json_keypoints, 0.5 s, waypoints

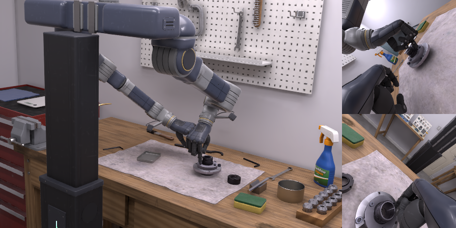R 460 -84 64, 0 0 -100, -100 -8 0, 0, tips 21 44 80, 17 48 125, 6 43 74, -10 40 66, -22 39 60. L 571 20 56, 30 -41 -86, 9 91 -41, 8, tips 17 -31 106, 18 -64 107, 7 -44 74, -10 -40 66, -21 -39 59. Base. Camera -932 -956 677, 78 57 -26, 60 -80 4
{"right": {"points": [459.7, -83.2, 184.1, 469.5, -82.7, 64.1, 449.6, -84.4, 64.1], "thumb": [21.2, 44.2, 80.2], "index": [17.1, 48.3, 124.7], "middle": [6.0, 43.4, 74.4], "ring": [-10.0, 39.7, 66.4], "little": [-22.0, 38.9, 60.0]}, "left": {"points": [534.9, 70.1, 159.2, 572.6, 33.1, 50.6, 570.1, 7.5, 62.1], "thumb": [17.1, -30.8, 106.0], "index": [17.8, -64.1, 107.4], "middle": [6.7, -43.9, 74.4], "ring": [-9.6, -39.9, 65.7], "little": [-21.0, -39.1, 59.4]}, "base": [0.0, 0.0, 0.000]}

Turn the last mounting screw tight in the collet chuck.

{"right": {"points": [456.1, -87.3, 173.0, 466.6, -88.2, 53.1, 446.7, -87.0, 53.0], "thumb": [21.2, 44.2, 80.1], "index": [16.8, 48.1, 124.8], "middle": [6.1, 43.2, 74.6], "ring": [-10.0, 39.7, 66.3], "little": [-21.9, 38.9, 59.9]}, "left": {"points": [534.6, 70.9, 159.5, 572.3, 34.1, 50.8, 569.8, 8.3, 62.4], "thumb": [17.2, -30.7, 106.0], "index": [17.8, -64.1, 107.3], "middle": [6.7, -44.0, 74.4], "ring": [-9.7, -39.8, 65.7], "little": [-20.8, -39.1, 59.5]}}
